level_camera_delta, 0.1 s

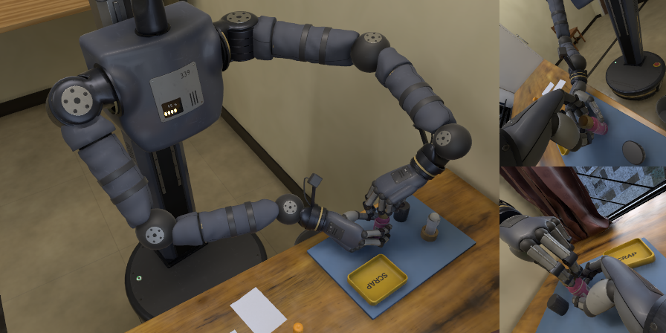R 264 859 719, 87 30 39, 40 0 -92, 26, tips 16 25 124, 24 66 126, 6 66 125, -10 43 56, -22 41 51. L 268 809 722, 0 100 -1, 99 0 14, 35, tips 15 -21 124, 23 -72 125, 6 -72 126, -10 -40 66, -22 -39 59. Base. Camera 914, -4 67 74, 100 5 0

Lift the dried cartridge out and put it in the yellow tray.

R500504499500500501485t503536486i497479492m499484494r500499500l501499501 L500500500501554500499t500500500m500500499r500500500l500500500 B500500500
